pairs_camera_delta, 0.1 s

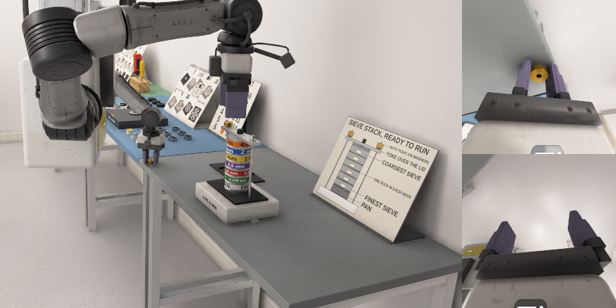R 3 -94 1097, -5 95 30, 12 30 -95, 94. L -316 23 2229, -6 95 30, -98 -11 16, 29. Base. Camera 721, 5 -95 -30

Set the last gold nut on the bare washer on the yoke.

L: position x=+4 y=-24 z=-12 rotation rx=+0.1 ry=-0.7 rz=-0.3 grip=-8
